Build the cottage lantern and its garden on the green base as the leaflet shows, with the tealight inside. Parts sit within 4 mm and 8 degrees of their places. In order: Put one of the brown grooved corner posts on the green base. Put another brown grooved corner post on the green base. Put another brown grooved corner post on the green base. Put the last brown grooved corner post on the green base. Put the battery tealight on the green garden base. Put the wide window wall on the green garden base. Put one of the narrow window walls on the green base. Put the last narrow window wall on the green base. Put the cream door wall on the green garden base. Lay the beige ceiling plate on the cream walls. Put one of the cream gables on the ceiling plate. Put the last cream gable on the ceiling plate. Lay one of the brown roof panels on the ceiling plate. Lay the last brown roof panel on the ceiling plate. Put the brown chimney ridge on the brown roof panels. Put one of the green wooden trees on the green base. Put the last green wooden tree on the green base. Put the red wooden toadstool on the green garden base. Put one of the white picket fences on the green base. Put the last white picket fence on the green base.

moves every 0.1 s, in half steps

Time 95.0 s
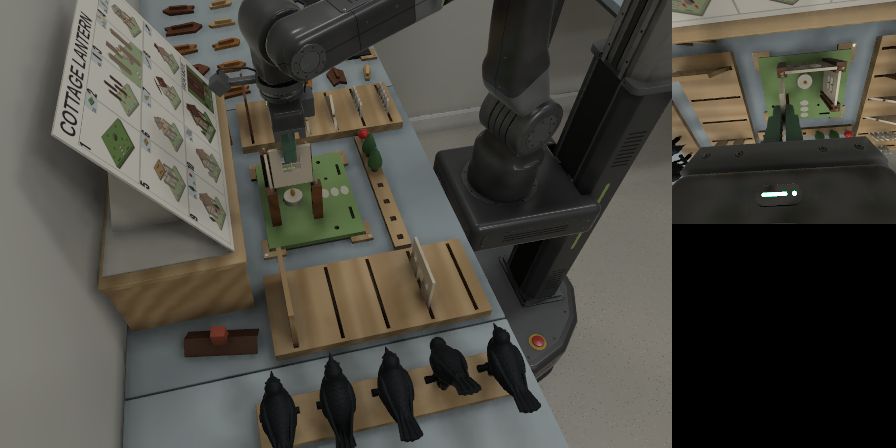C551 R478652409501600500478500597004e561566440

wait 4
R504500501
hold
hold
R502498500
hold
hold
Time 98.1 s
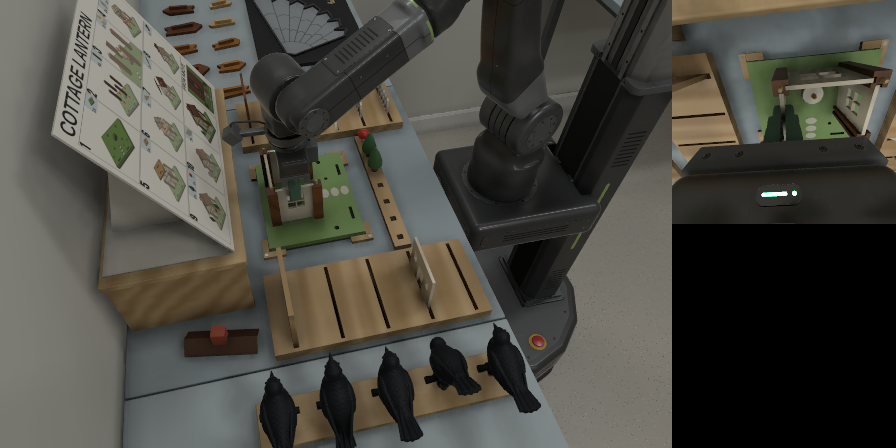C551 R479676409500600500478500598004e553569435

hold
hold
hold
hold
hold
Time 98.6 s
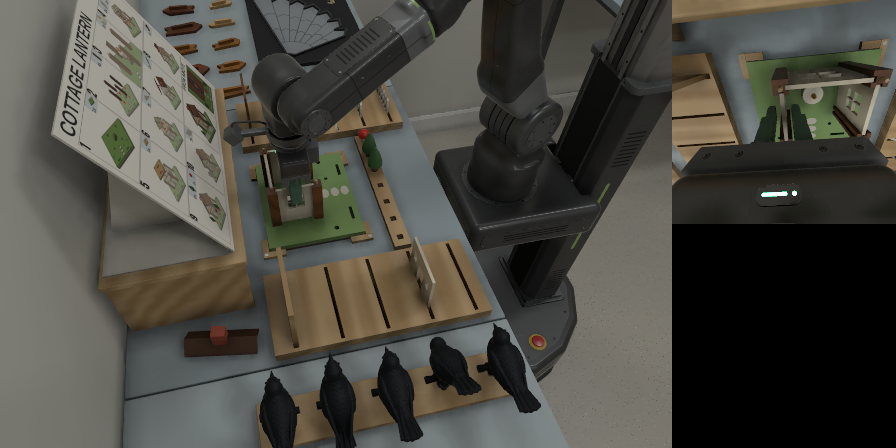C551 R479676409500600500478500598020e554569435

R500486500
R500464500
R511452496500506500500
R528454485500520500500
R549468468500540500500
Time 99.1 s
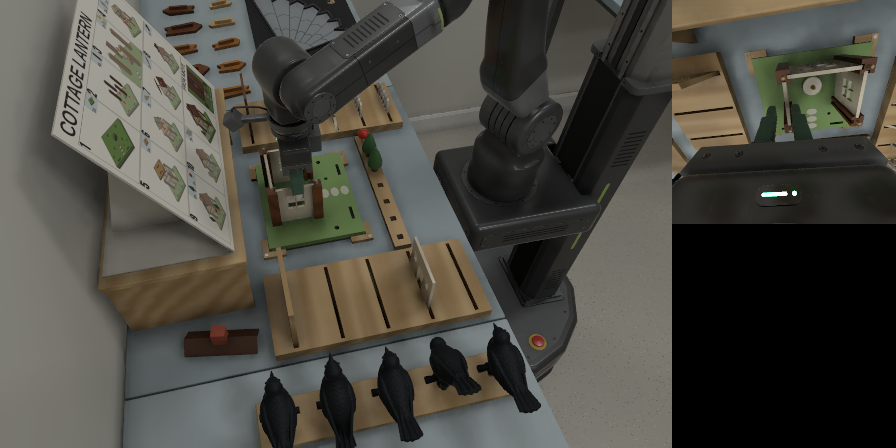C551 R481668407500600500484500599020e559567437

R574486452500560500500
R593496440498574500500
R600498435498580500500
R600500435500582498500
R600500435500584498500
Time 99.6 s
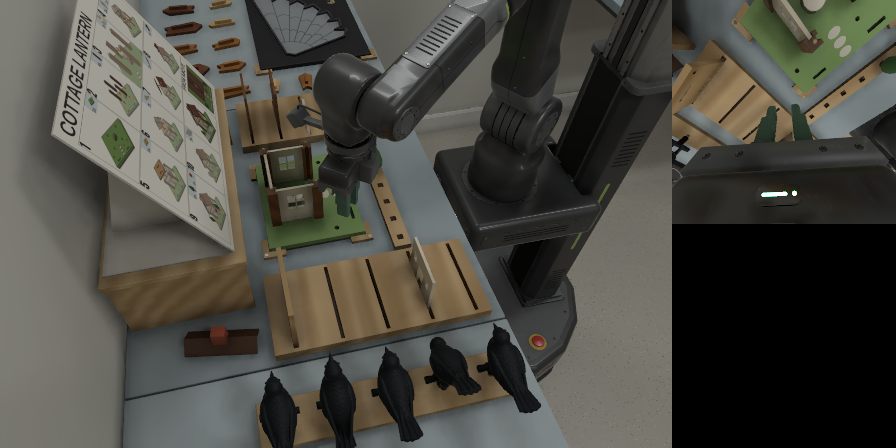C551 R505666391499600501550500587020e572564439

R600500435498582500500
R598500435498580500500
R589502441498574498500
R576506449498564498500
R555516465498546498500
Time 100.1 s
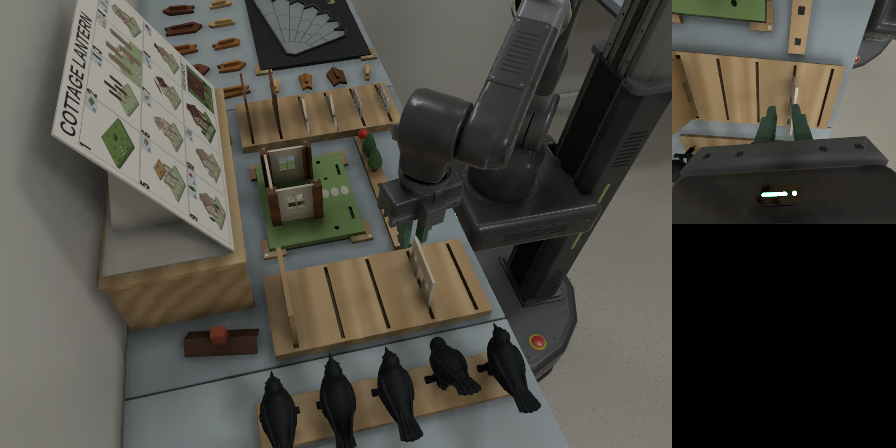C551 R529667375499600500594501534020e579563438

R529526482500524498500
R509524494500510498500
hold
R500502502
hold
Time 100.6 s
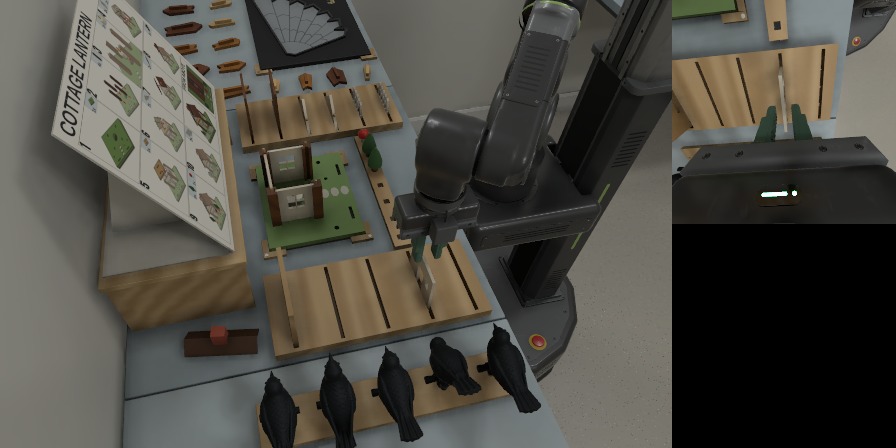C551 R533671372500600500597500522020e579564436

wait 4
R498498502
hold
hold
hold
R500518502
R500534502
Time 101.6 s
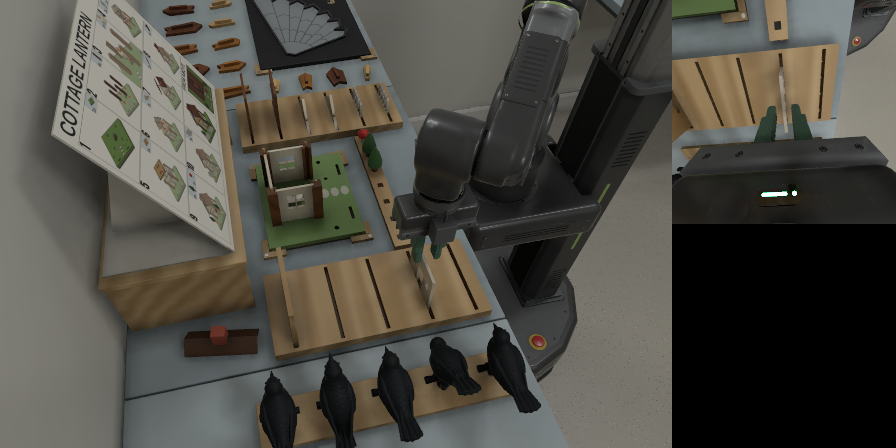C551 R533672372500600500597500522020e579564435

R498538502
R498530500
R500518502
hold
hold
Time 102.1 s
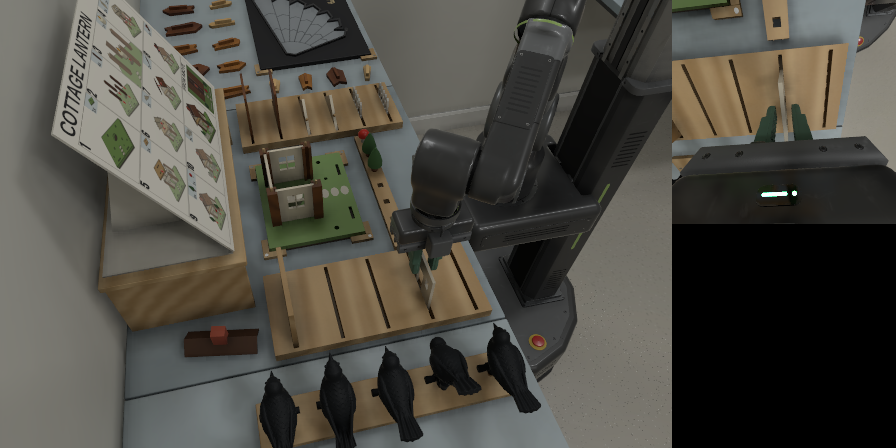C551 R533679372500600500597500522020e577565431

hold
R500498502500500500480
hold
hold
hold
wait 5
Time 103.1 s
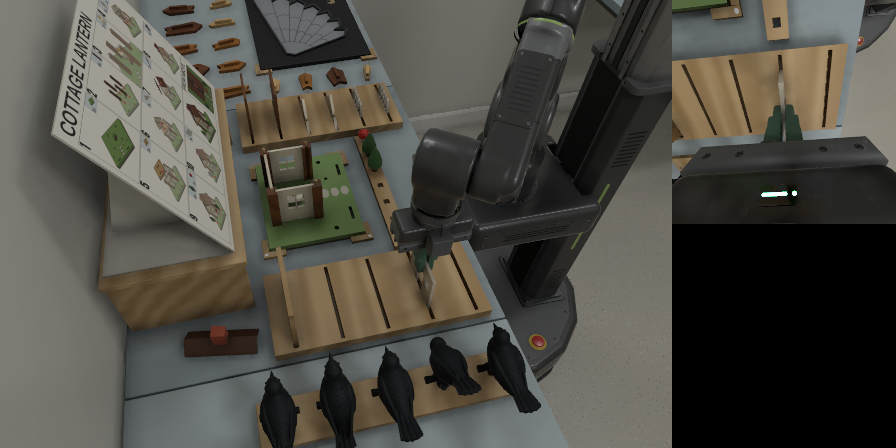C551 R533679372500600500597500522004e577565432

hold
R500496500
R500476500
R500452502
R499428504
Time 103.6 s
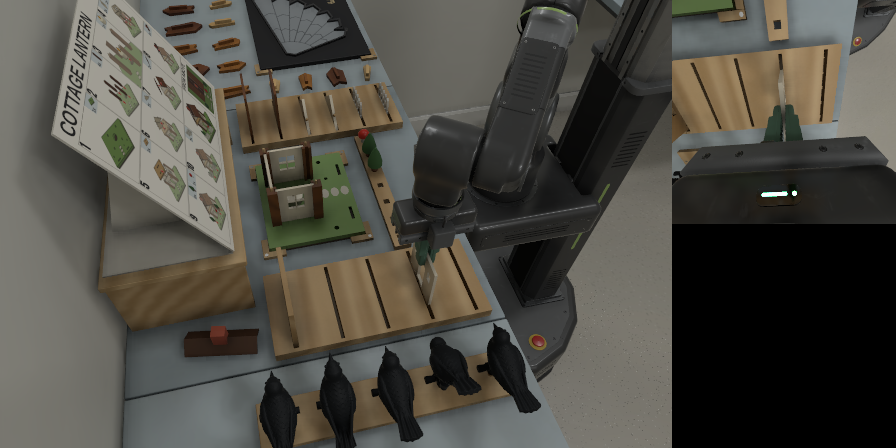C551 R533672372500600500597500522004e578564434

R495412507
R485408519
R470414534
R448438559
R429462578
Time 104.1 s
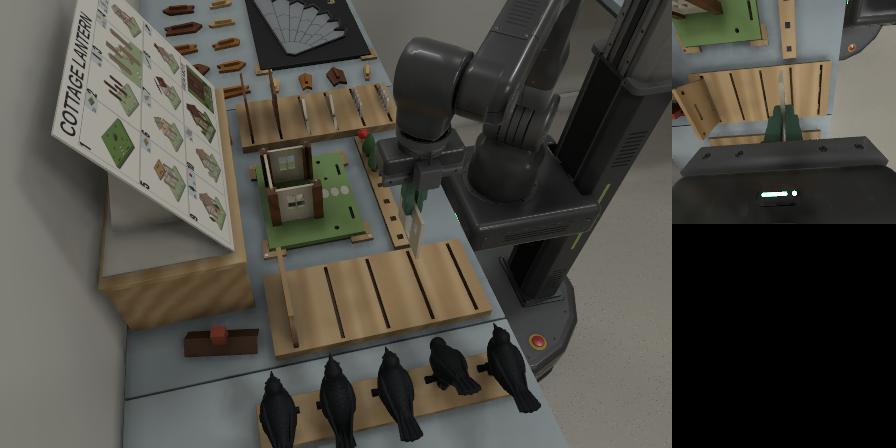C551 R524651382500600500597500522004e582562446

R419482588
R416496593
R414502593
R414502593
R416500593
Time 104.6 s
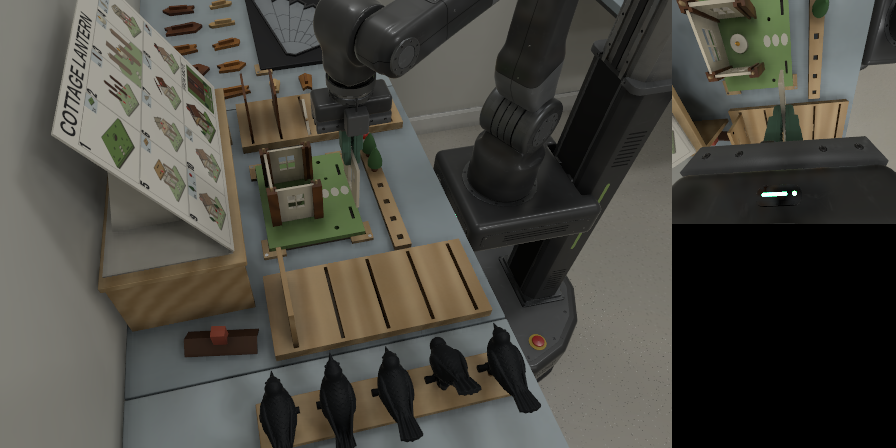C551 R501650407501600500597499522004e579562449

R419500590
R427502579
R439504564
R461514544
R480520524
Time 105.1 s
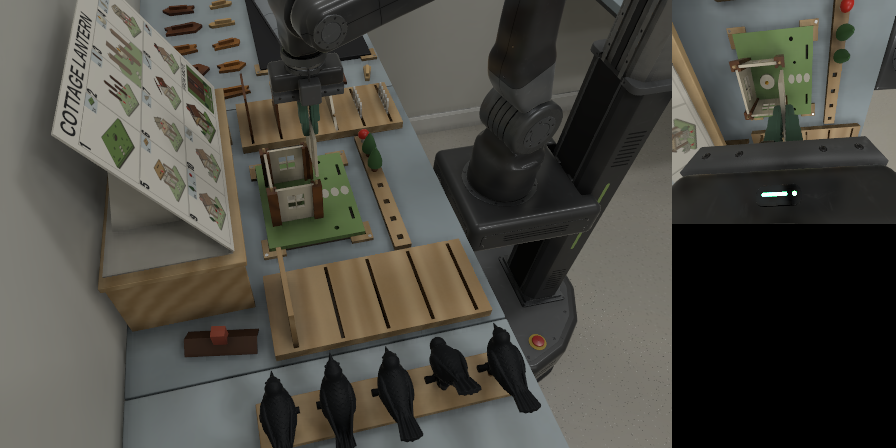C551 R486651424501600500597499522004e571563448

R494516509
hold
hold
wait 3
R502498498
hold
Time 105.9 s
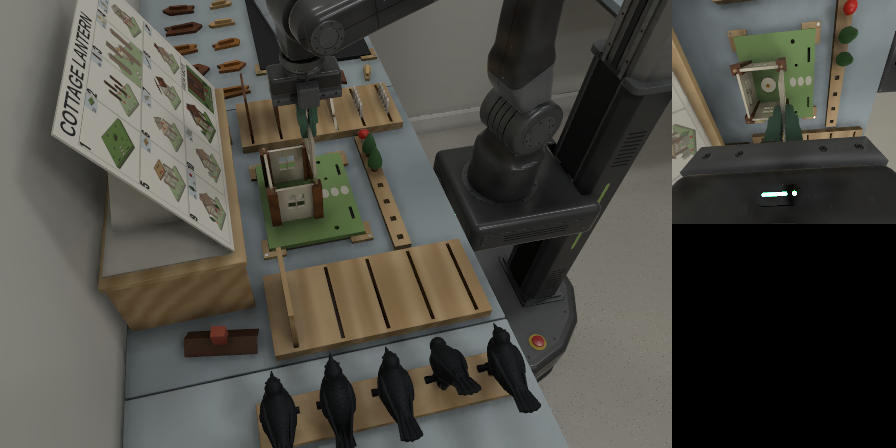C551 R485653424500600500597500522004e569563447

hold
hold
R502502502
R502504502
R500506502
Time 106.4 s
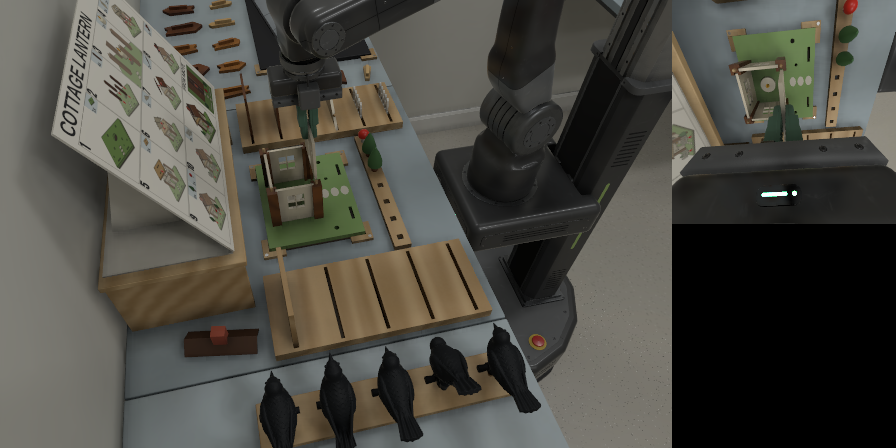C551 R486653424500600500597500522004e569563447

R500508500
R500510500
R502510502
hold
hold
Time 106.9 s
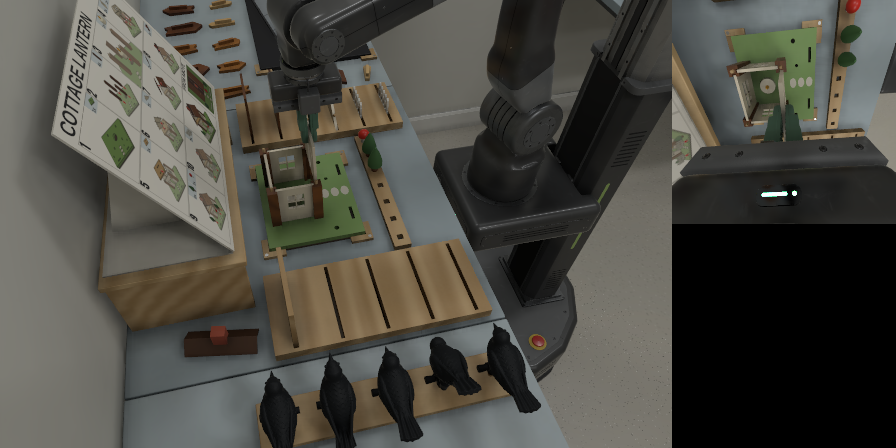C551 R485656424500600500597500522004e569564447

hold
R500518500
R500538500
R500554500
R502560500
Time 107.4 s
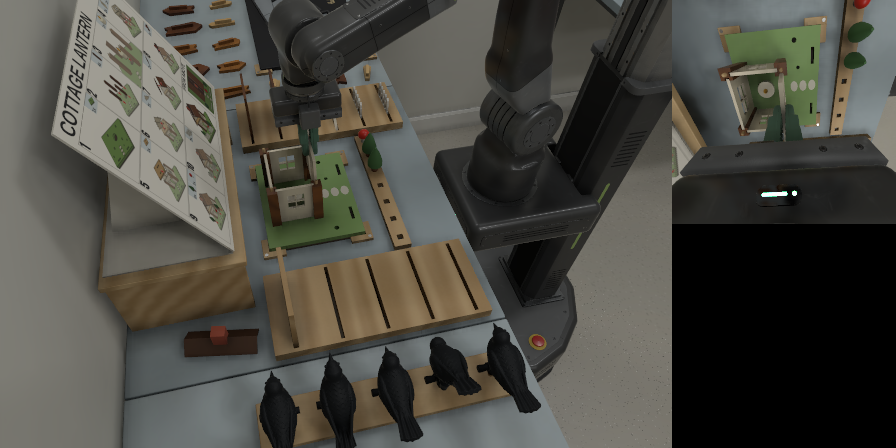C551 R485665424500600500597500522004e566564445

R502558500
R502554500
R500540502
R500526502
R502512502
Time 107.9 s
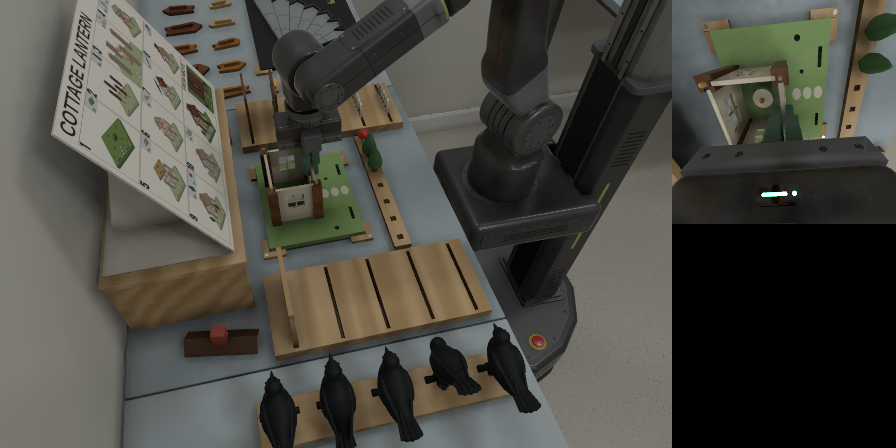C551 R485676424500600500597500522004e560566443

R502502500
hold
hold
R502500500500500500518
hold
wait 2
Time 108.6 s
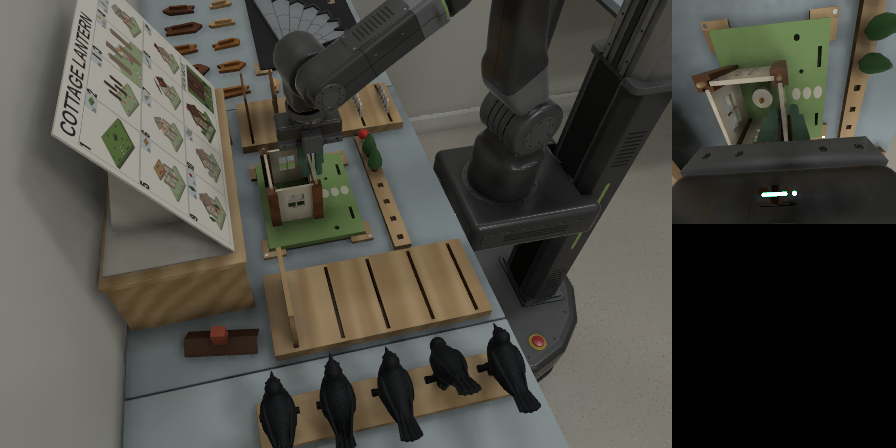C551 R485676424500600500597500522022e560566443

R500500500
hold
R500488502
R502466502
R500446492
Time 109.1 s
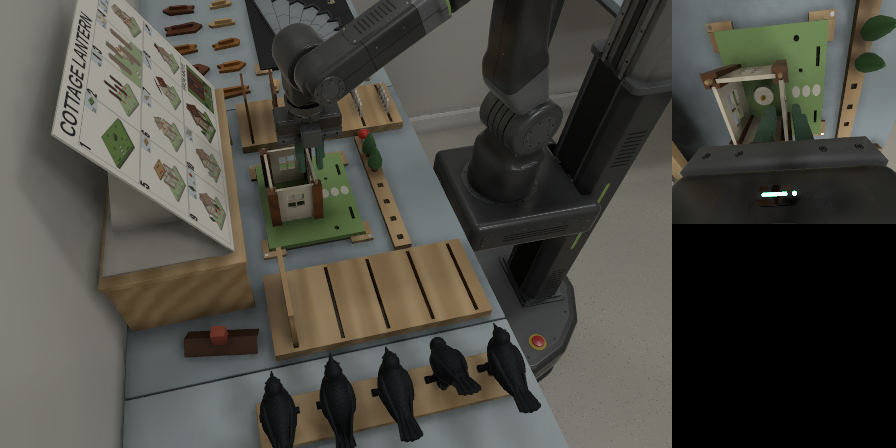C551 R485671424500600500597500522022e562566443

R500436476
R494448448
R492472416
R488492394
R489500384
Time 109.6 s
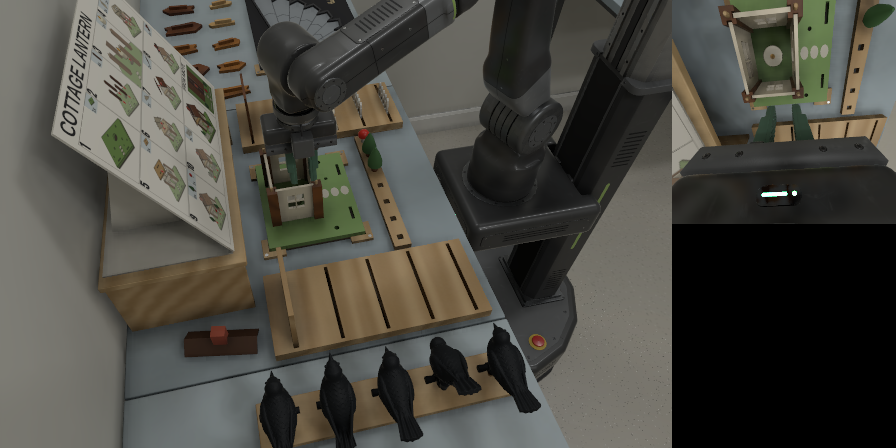C551 R483662404500600501597500522022e562566439

R488500382
R488500382
R489500384
R489500384
R491500396
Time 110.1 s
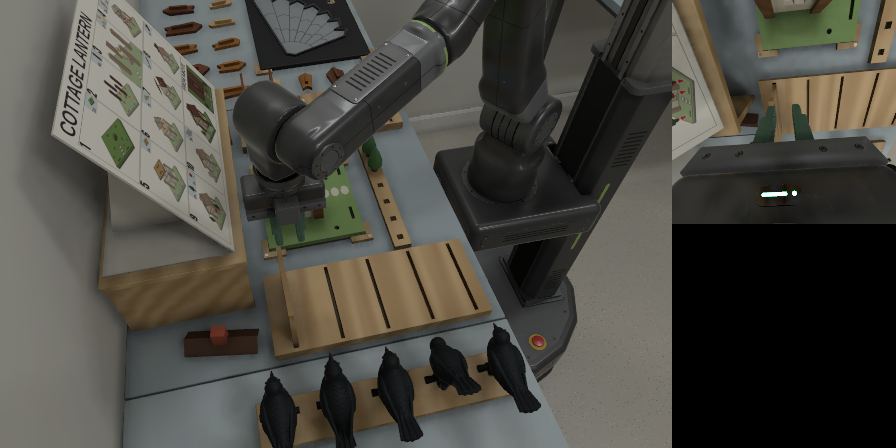C551 R479663371500600501597500522022e553573422

R492500412
R495506438
R498516466
R499516486
hold
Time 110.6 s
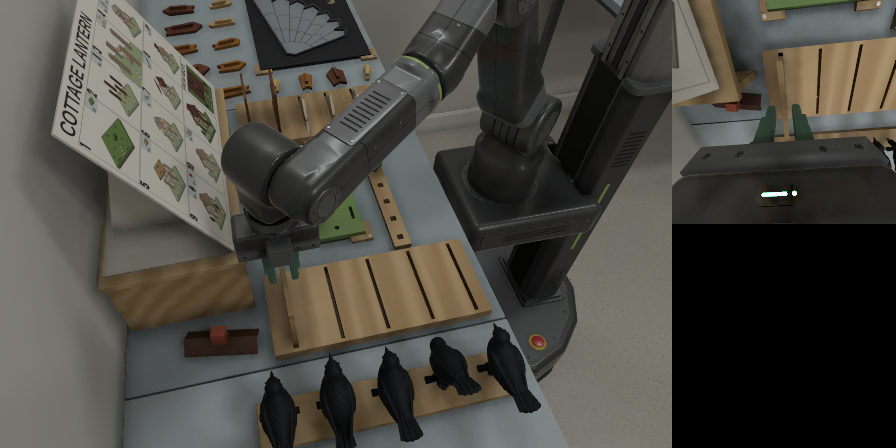C551 R478666359500600501597500522022e548579412

hold
R501498504
hold
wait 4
R503496504
hold
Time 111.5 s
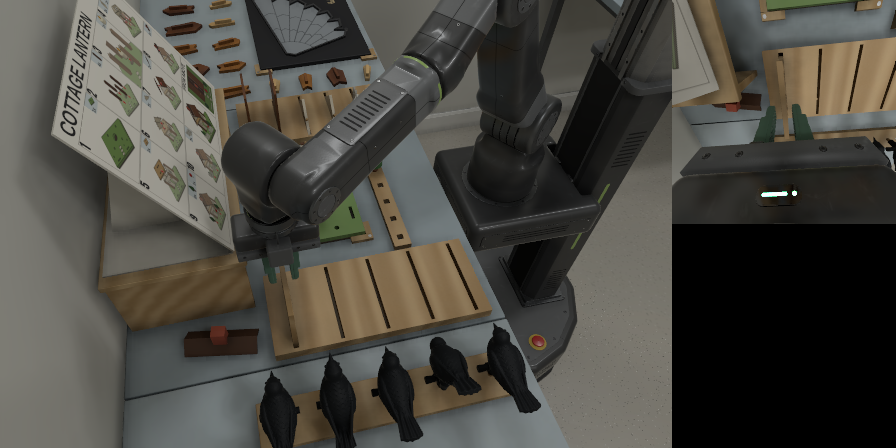C551 R478666359500600500597500522022e548579413

hold
hold
R501510504
R501520504
R501522504
R503518504
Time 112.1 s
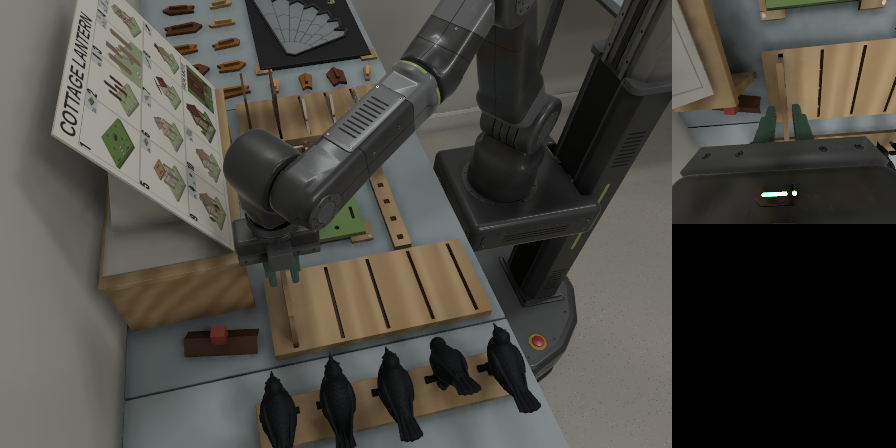C551 R478669360500600500597500522022e548580412

R503510504
hold
R500498502
hold
R502498502500500500478
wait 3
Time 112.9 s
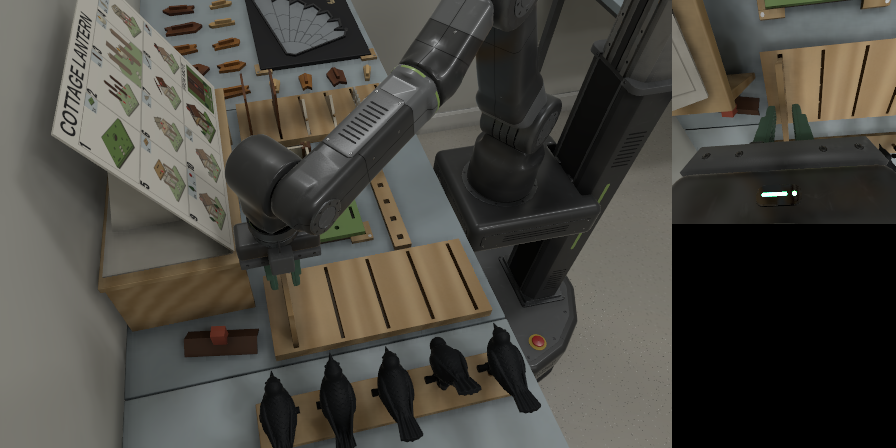C551 R478671360500600501597500522022e547580412

hold
hold
R500494502
R503478504498500502500
R508458509497498505500
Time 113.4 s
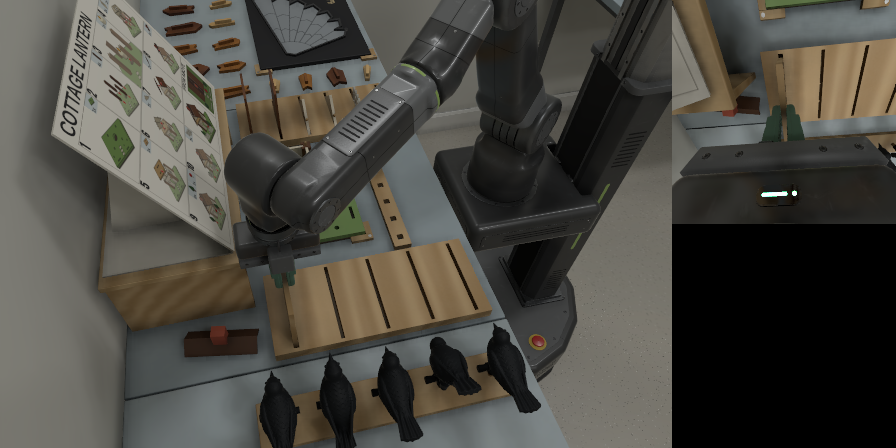C551 R478669360500600500597500522007e548579412

R521446525488494510500
R532444543479488518500
R531452557475486527500
R526464562471486532500
R520474563472486536500
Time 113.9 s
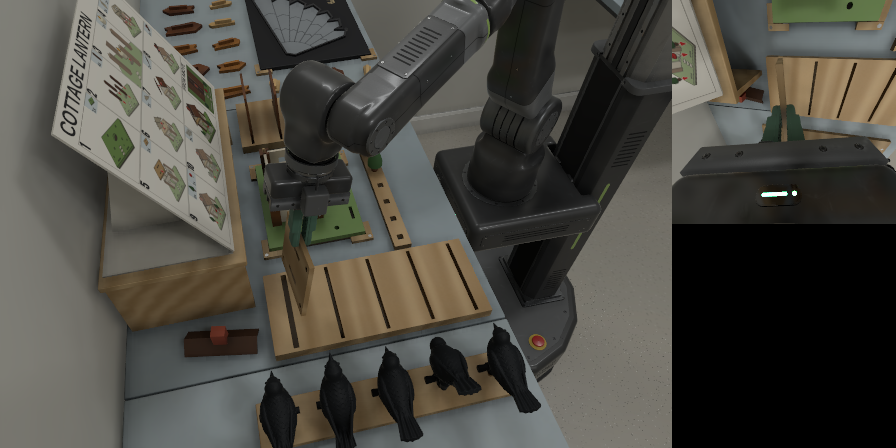C551 R485657371481596480592524530007e566567433

R516480564472488538500
R514484563475490539500
R509486561477492539500
R507488562477494541500
R507492562479494542500
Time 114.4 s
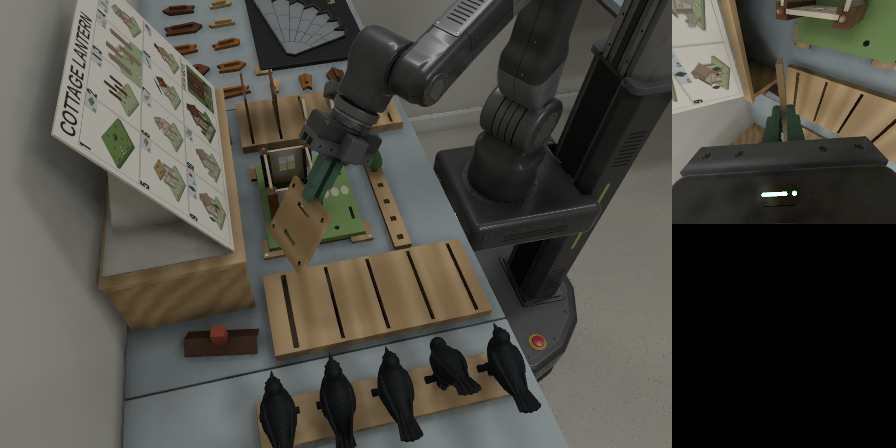C551 R488653388451576456573563527007e585561454

R507494562482496544500
R505494562482498546500
R504498564482502546500
R502502567482510544500
R498506567479518541500
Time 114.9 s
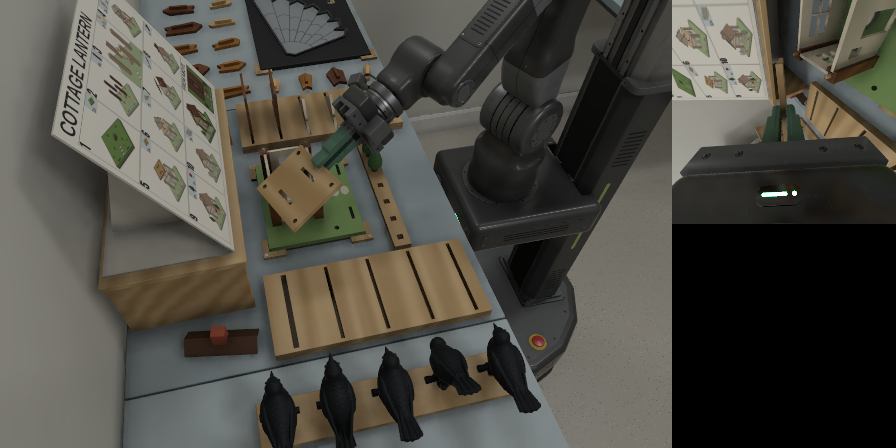C551 R490652405426541447540590514007e593562460

R496510566476526535500
R493516562480532532500
R491524559485536531500
R487536551498536531500
R485544539507532529500
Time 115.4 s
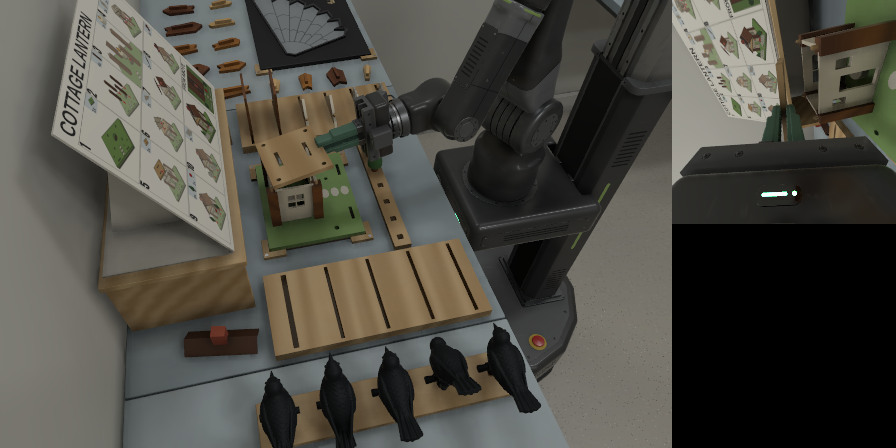C551 R489658422406509468511599494007e571564443

R488542523510522522500
R491534508508510513500
R496520501505504505500
R498506500
hold
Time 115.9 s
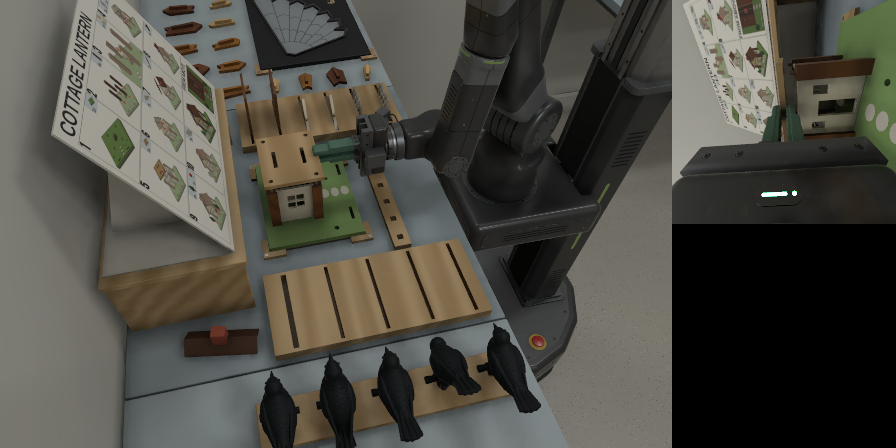C551 R487665425402500478500600501007e551573425

hold
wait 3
R500500498
hold
R500500500
hold
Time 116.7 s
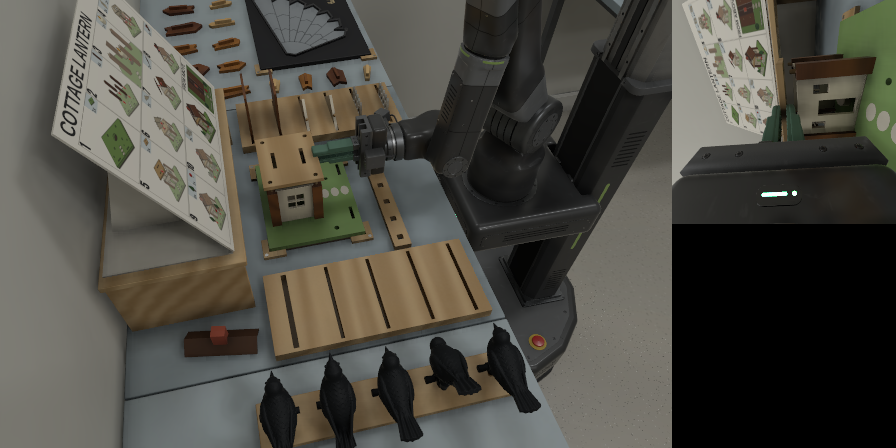C551 R486665424402500478500600500007e551573425

hold
R500502500
R500506500
R502510500
R502510502
R500510502
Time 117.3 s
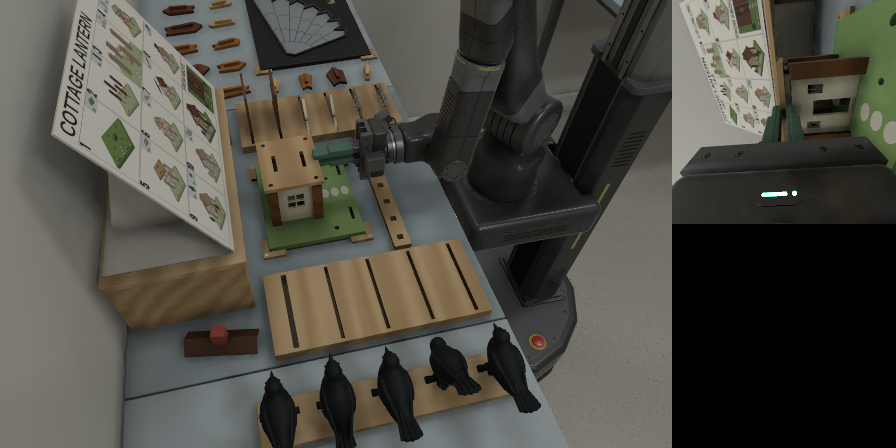C551 R486668424402500478500600500007e548575422

R500510502
R502510500
hold
hold
R500502502
hold
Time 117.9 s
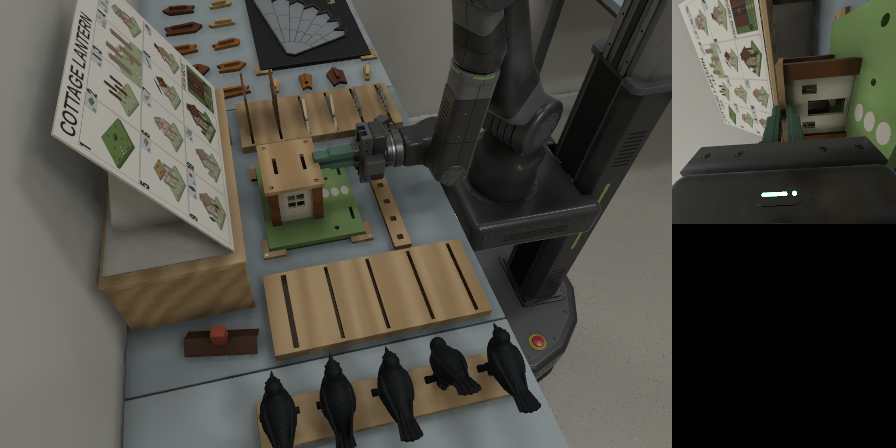C551 R486669424402499478499600500007e545578419

R500502502500500498513
hold
hold
hold
R500500500500500500500
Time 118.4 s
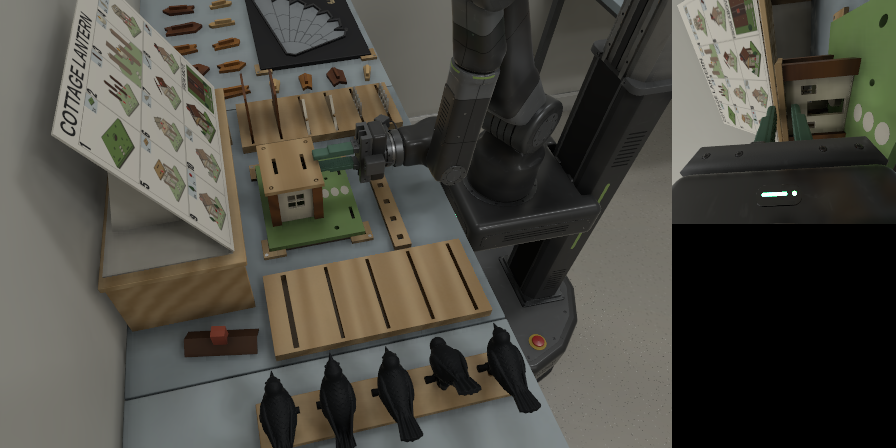C551 R486669424402500478500600500020e545578419

hold
R507498503
R522494508500500498500
R529486513497498493500
R520472521493494483500
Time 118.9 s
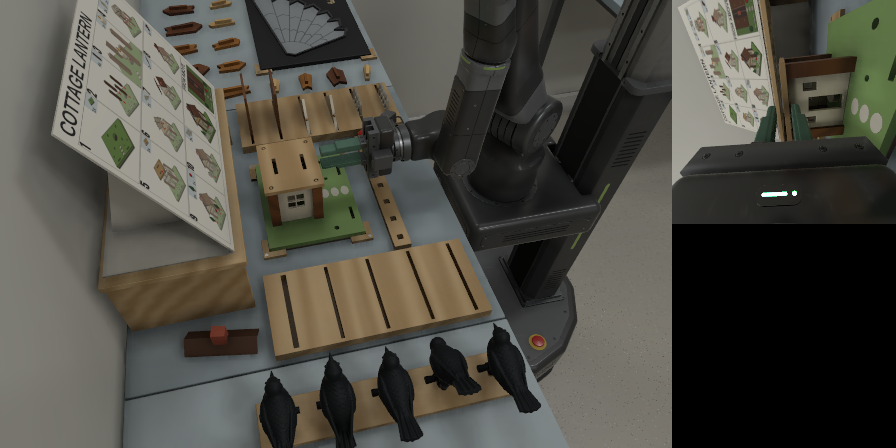C551 R490667426403504477504600498020e549575422

R511462528492492477500
R507462537501490473500
R498470545517486470500
R491476552527488469500
R490486557535492467500
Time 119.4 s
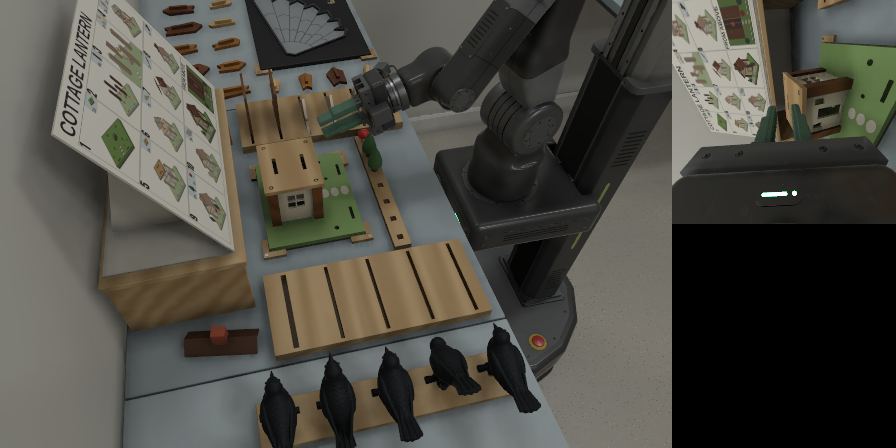C551 R490659438410531470529595511020e587561456

R489494559534498465500
R485498562531504462500
R483500564526510463500
R487504551516510468500
R489506539509508472500
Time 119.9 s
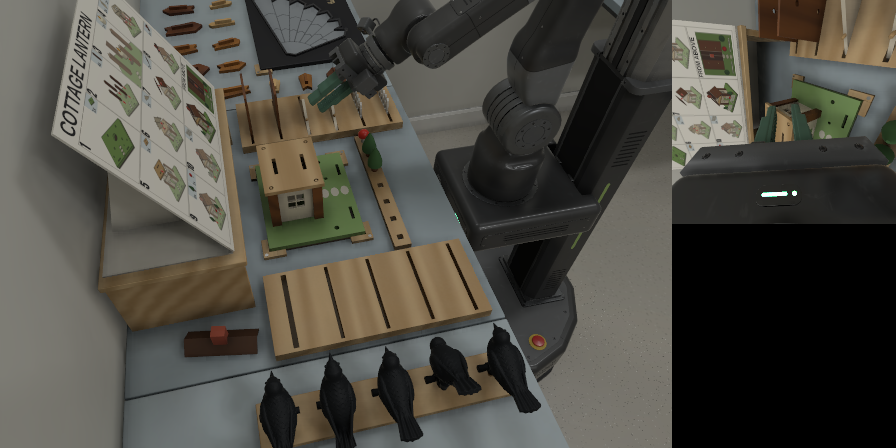C551 R487659452424563484558576529020e602562460

R489506537507506472500
R486508547510508468500
R486510556513510459500
R485514560510510455500
R485516560508510456500
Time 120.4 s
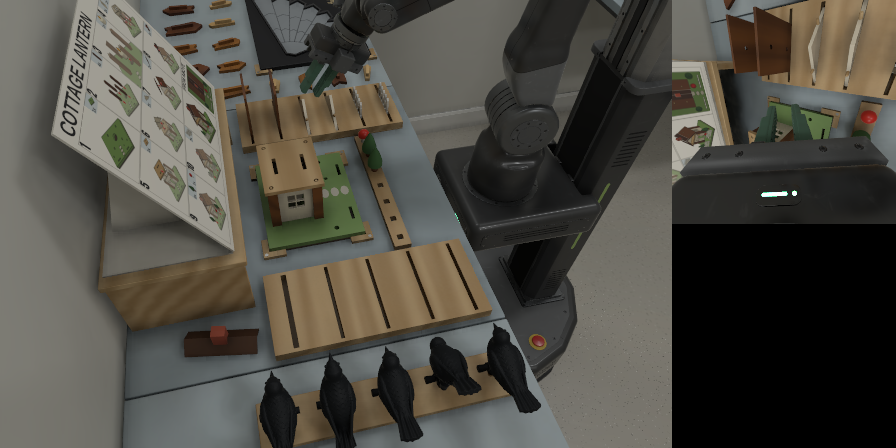C551 R483661466450586495582549529020e592561457

R484520558508510456500
R484522558506508454500
R484530558503506453500
R486536556502506455500
R488546545501506463500
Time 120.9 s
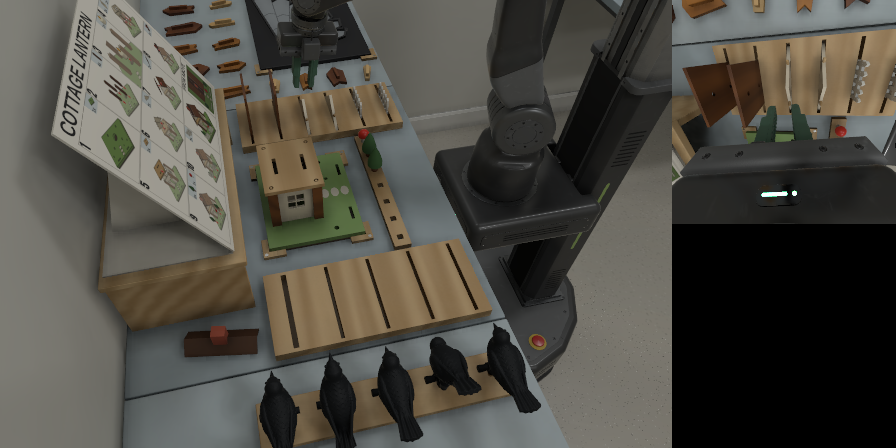C551 R479669482489599500597510524020e565564458

R492550532499504474500
R495544517499502484500
R500530508
R502514502
hold
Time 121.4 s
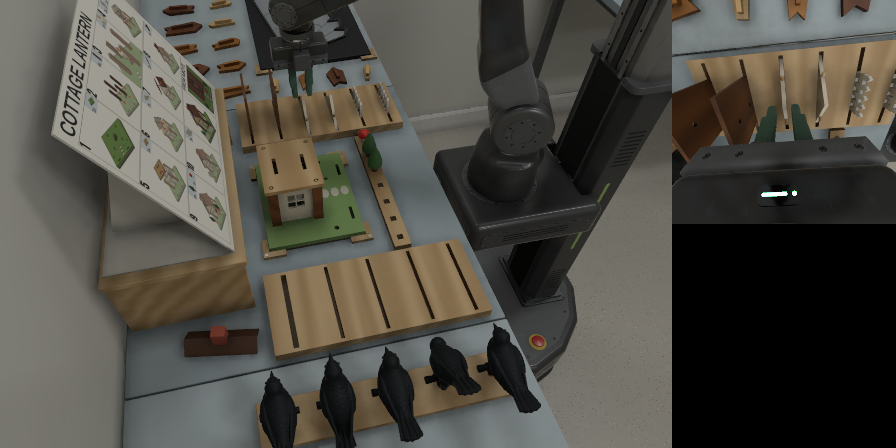C551 R478678486500600500597500522020e551568461

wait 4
R502498498
hold
hold
hold
R502516500
